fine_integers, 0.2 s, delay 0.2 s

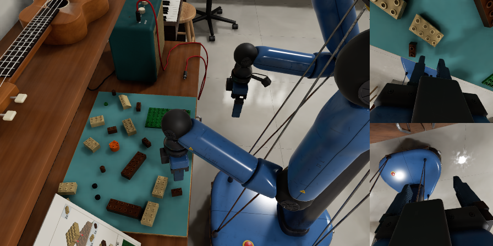R 191 -216 741, 0 0 -100, 0 -100 0, 94. L 380 106 759, 0 -1 -100, 26 -97 1, 29. Base. Camera 331 558 1510, 4 -65 -76, -100 -8 1
19102,-21564,74070,-31414,1,2,9400,38012,10634,75856,31069,4110,-50,2932,0,0,0

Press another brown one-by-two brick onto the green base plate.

19108,-21586,74062,-31417,0,3,9400,37737,15452,76029,30998,4804,-67,2932,-6,-12,0
